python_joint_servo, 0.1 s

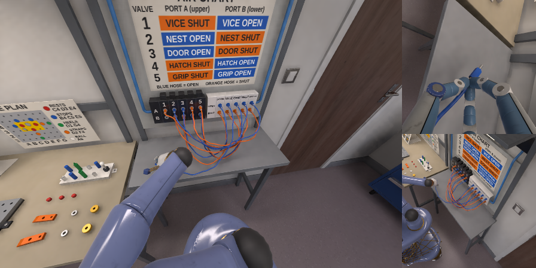R joints 75 -56 79 135 102 64 -39, 440 258 73, 50 43 -75, 87 -23 44, 1, tips 0 -7 147, 7 5 146, -8 6 147. Torso joints 425. Base. Head -10 41. Camera 23 136 617, 74 -13 -66, -18 -98 0
arm.servo_j([1.312, -0.977, 1.386, 2.363, 1.777, 1.118, -0.676])
arm.gripper.move(0.001)
arm.move_thumb(0.000, -0.007, 0.147)
arm.move_index(0.007, 0.005, 0.146)
arm.move_middle(-0.008, 0.006, 0.147)
torso.move(0.425)
base.move(0.000, 0.000, 0.000)
head.move(-0.176, 0.717)

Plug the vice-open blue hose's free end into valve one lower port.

arm.servo_j([1.241, -1.076, 1.292, 2.281, 1.656, 1.022, -0.449])
arm.gripper.move(0.000)
arm.move_thumb(0.000, 0.002, 0.142)
arm.move_index(0.007, 0.004, 0.146)
arm.move_middle(0.006, -0.003, 0.138)
